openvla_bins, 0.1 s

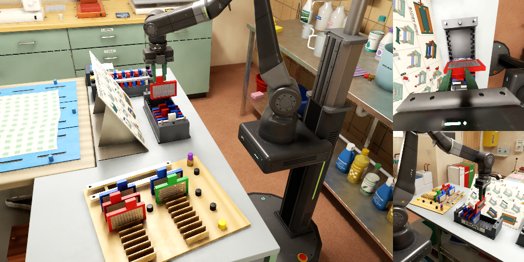R -149 -213 1321, -2 82 57, 94 -17 29, 29. Base. Camera 1630, 3 -82 -57

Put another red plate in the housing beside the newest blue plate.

128 131 130 128 128 129 0 128 128 128
